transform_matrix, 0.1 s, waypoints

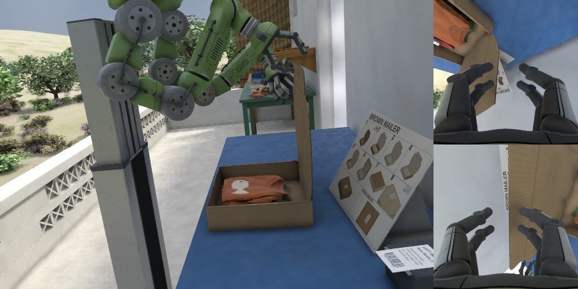R 501 -73 466, 76 -1 -65, -65 1 -76, 45, tips 19 -30 146, 18 30 147, -18 30 147, -18 -30 147. L 499 236 307, 40 -41 -82, 71 70 0, 44, tips 18 30 147, 18 -30 146, -18 -30 146, -18 30 146. Base. Camera 397 -1215 544, -14 95 -26, 99 11 -12
right matrix: -0.011 -0.646 0.763 0.501 -1.000 0.007 -0.009 -0.073 0.000 -0.763 -0.646 0.466; gripper: 0.045; thumb: 0.019 -0.030 0.146; index: 0.018 0.030 0.147; middle: -0.018 0.030 0.147; ring: -0.018 -0.030 0.147
left matrix: -0.575 0.713 0.402 0.499 0.582 0.701 -0.412 0.236 -0.575 -0.003 -0.818 0.307; gripper: 0.044; thumb: 0.018 0.030 0.147; index: 0.018 -0.030 0.146; middle: -0.018 -0.030 0.146; ring: -0.018 0.030 0.146
base: 0.000 0.000 0.000

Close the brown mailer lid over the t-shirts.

right matrix: -0.013 -0.646 0.763 0.504 -1.000 0.012 -0.007 -0.074 -0.004 -0.763 -0.646 0.429; gripper: 0.044; middle: -0.018 0.031 0.147
left matrix: -0.571 0.715 0.404 0.499 0.588 0.700 -0.406 0.236 -0.573 0.006 -0.820 0.307; gripper: 0.043; index: 0.018 -0.029 0.146; middle: -0.018 -0.029 0.146; ring: -0.018 0.029 0.146
